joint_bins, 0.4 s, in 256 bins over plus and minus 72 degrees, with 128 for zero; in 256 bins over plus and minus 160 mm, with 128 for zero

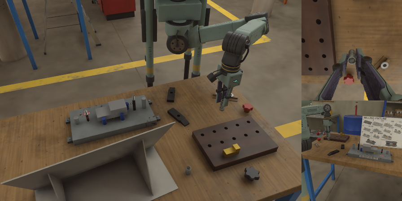R joints -77 106 73 113 68 99 35, 625 123 90, 0 0 -100, -97 -25 0, 19. Torso joints 558. Base. Camera 1359 -198 731, -76 3 -65, 6 100 -2

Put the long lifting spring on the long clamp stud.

144 137 124 133 117 125 105 19 128 128 128 128
